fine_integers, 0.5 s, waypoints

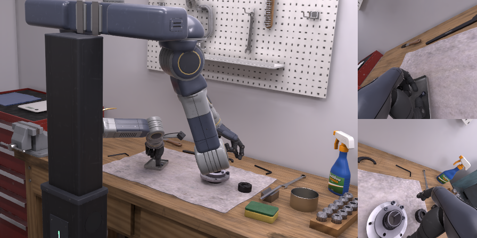R 473 -137 110, 0 0 -100, 82 -57 0, 96, tips 15 -12 123, 23 104 125, 6 106 125, -10 40 66, -21 39 60. L 451 154 11, 10 7 -99, -79 -60 -12, 6, tips 18 -32 107, 18 -62 108, 7 -43 74, -10 -40 66, -22 -39 59. Base. Camera -932 -956 677, 78 57 -26, 60 -80 4
47326,-13748,11050,-27791,-14599,55,9600,1512,-1206,12300,2331,10360,12501,602,10596,12490,-1003,3994,6597,-2138,3851,5975,45147,15403,1108,-27117,13558,-820,563,1779,-3191,10651,1814,-6159,10808,653,-4348,7448,-991,-4006,6575,-2158,-3918,5909,0,0,0

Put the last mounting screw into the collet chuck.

47321,-13696,11055,-27791,-14599,65,9600,1506,-1120,12354,2325,10589,12404,609,10617,12487,-1006,3996,6592,-2106,3855,5974,45147,15403,308,-27046,13689,-868,552,1782,-3169,10663,1822,-6154,10805,652,-4354,7465,-1003,-4022,6525,-2135,-3936,5884,-2,0,0
